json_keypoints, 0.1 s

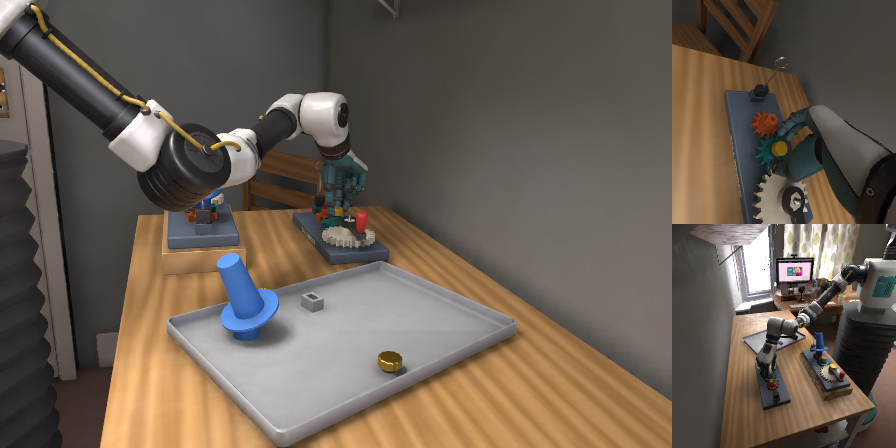R 542 -495 71, -1 -1 -100, 99 -13 -1, 39, tips 15 20 124, 24 74 126, 6 74 126, -10 40 61, -22 40 56. Base. Camera -465 -768 354, 92 25 -29, 27 -96 4
{"arm": {"points": [543.4, -494.1, 191.4, 512.9, -491.5, 71.7, 571.1, -499.1, 71.1], "thumb": [15.4, 20.1, 124.5], "index": [24.1, 73.7, 125.8], "middle": [6.1, 73.8, 125.8], "ring": [-10.1, 40.3, 61.4], "little": [-21.8, 40.2, 55.7]}, "base": [0.0, 0.0, 0.000]}

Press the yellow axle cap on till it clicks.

{"arm": {"points": [543.0, -494.1, 192.9, 512.8, -491.5, 73.2, 570.6, -499.1, 72.6], "thumb": [15.5, 20.2, 124.5], "index": [24.1, 73.3, 125.8], "middle": [6.0, 73.2, 125.7], "ring": [-10.1, 40.3, 63.4], "little": [-20.9, 39.1, 58.0]}, "base": [0.1, 0.0, 0.000]}
